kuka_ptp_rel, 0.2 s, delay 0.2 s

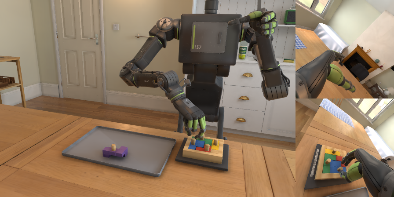R joints 42 27 -54 93 57 -58 -11, 493 -24 843, 2 8 -100, 51 85 8, 21, tips 14 29 124, 24 65 125, 7 65 125, -10 40 64, -21 39 58. L joints 41 13 -17 137 6 -91 104, 506 107 1238, 68 -71 -17, -73 -69 -2, 96, tips 15 12 123, 21 -106 124, 4 -106 125, -13 -107 122, -28 -104 102. Torso joints 448. Camera 1300 -6 1226, -93 -22 -30, -24 97 2

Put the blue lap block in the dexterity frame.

R: PTP_REL {A1 -2.15, A2 2.39, A3 2.04, A4 7.34, A5 -5.45, A6 1.65, A7 5.32}
R: GRIP(96.0)
R: SET_thumb({thumb_x 0.1, thumb_y -15.8, thumb_z -1.2})
R: SET_index({index_x 0.1, index_y 18.1, index_z -1.4})
R: SET_middle({middle_x -0.1, middle_y 17.0, middle_z 0.0})
